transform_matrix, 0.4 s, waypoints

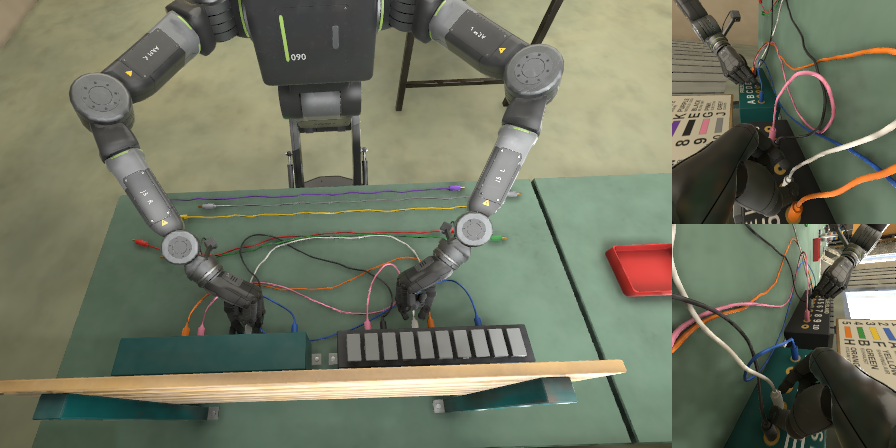R 648 -173 61, 72 1 -69, -1 100 1, 9, tips 16 30 125, 15 63 126, 7 44 67, -10 40 59, -22 40 54. L 635 187 61, 72 -4 -69, 4 100 -2, 9, tips 15 -30 124, 15 -64 126, 7 -43 74, -9 -41 66, -21 -39 59. Base. Camera 832 32 809, -50 -1 -87, 4 100 -3
right matrix: -0.692 -0.008 0.722 0.648 0.004 1.000 0.014 -0.173 -0.722 0.012 -0.692 0.061; gripper: 0.009; thumb: 0.016 0.030 0.125; index: 0.015 0.063 0.126; middle: 0.007 0.044 0.067; ring: -0.010 0.040 0.059; little: -0.022 0.040 0.054
left matrix: -0.695 0.038 0.718 0.635 0.011 0.999 -0.041 0.187 -0.719 -0.020 -0.695 0.061; gripper: 0.009; thumb: 0.015 -0.030 0.124; index: 0.015 -0.064 0.126; middle: 0.007 -0.043 0.074; ring: -0.009 -0.041 0.066; little: -0.021 -0.039 0.059
base: 0.000 0.000 0.000

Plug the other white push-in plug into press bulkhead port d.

right matrix: -0.694 -0.005 0.720 0.622 0.011 1.000 0.018 -0.174 -0.719 0.020 -0.694 0.059; gripper: 0.000; thumb: 0.015 0.036 0.125; index: 0.016 0.058 0.126; middle: 0.007 0.044 0.074; ring: -0.010 0.041 0.066; little: -0.021 0.039 0.060
left matrix: -0.694 0.037 0.719 0.635 0.018 0.999 -0.035 0.187 -0.719 -0.012 -0.695 0.061; index: 0.015 -0.064 0.125; middle: 0.006 -0.043 0.074
